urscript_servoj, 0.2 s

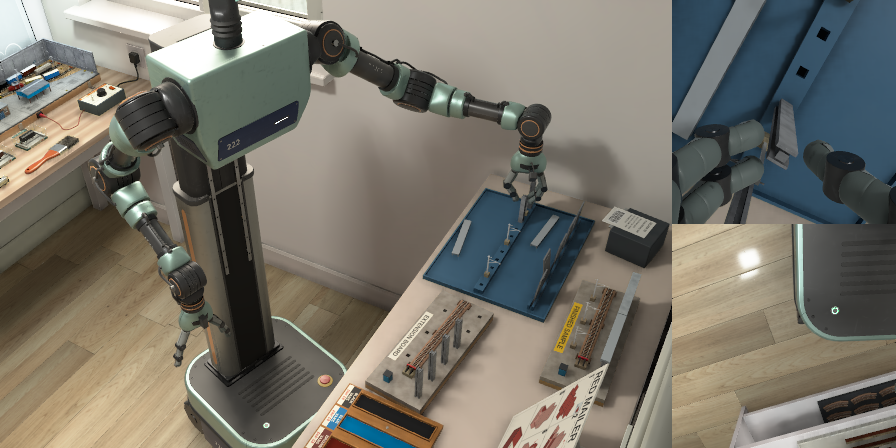R joints -49 1 107 0 -58 -90, 99 -240 670, 0 0 -100, -1 100 0, 126, tips 0 -75 146, 12 74 147, -12 74 147. L joints 17 48 65 46 -89 23, 456 599 879, 1 0 -100, -75 -66 -1, 22, tips 0 20 146, 12 -19 147, -12 -19 147. Torso joints 782. Base. Camera 1321 -831 2139, -58 51 -64, 68 73 -4
servoj([-0.8535, 0.0105, 1.8612, 0.0056, -1.0108, -1.5747]) # right
rq_move(0) # right
set_thumb([0.000, -0.075, 0.146]) # right
set_index([0.012, 0.074, 0.147]) # right
set_middle([-0.012, 0.074, 0.147]) # right
servoj([0.2977, 0.8449, 1.1340, 0.7981, -1.5602, 0.3947]) # left
rq_move(210) # left
set_thumb([0.000, 0.020, 0.146]) # left
set_index([0.012, -0.019, 0.147]) # left
set_middle([-0.012, -0.019, 0.147]) # left
set_torso([0.782])
set_base([0.000, 0.000, 0.0000])

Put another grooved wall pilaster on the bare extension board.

servoj([0.2959, 0.8459, 1.1369, 0.7992, -1.5601, 0.3964]) # left
rq_move(215) # left
set_thumb([0.000, 0.016, 0.145]) # left
set_index([0.012, -0.016, 0.146]) # left
set_base([0.000, 0.000, 0.0002])
